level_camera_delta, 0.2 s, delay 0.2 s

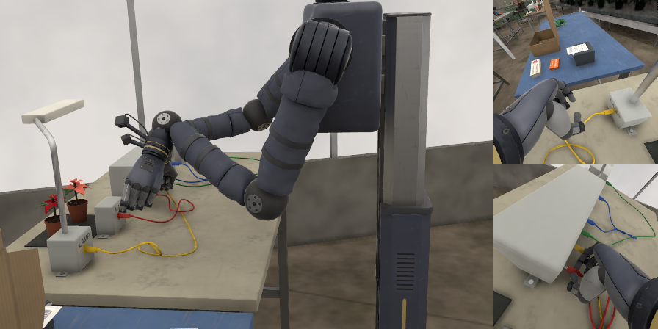R -307 544 1643, -26 96 -11, 12 14 98, 2, tips 19 34 107, 19 56 108, 6 45 62, -10 44 56, -22 42 51. L -298 437 1234, -43 90 1, 1 0 100, 13, tips 17 -28 106, 17 -67 108, 7 -44 74, -10 -40 66, -21 -40 59. Base. Camera 571, -1 27 96, 100 4 0

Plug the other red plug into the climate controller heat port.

R488499502500500500498t500506498i501493496m500501500r500500500l500500500 L500500500500500500499t500500500i500499500m500500500r500500500l499500499 B500500500
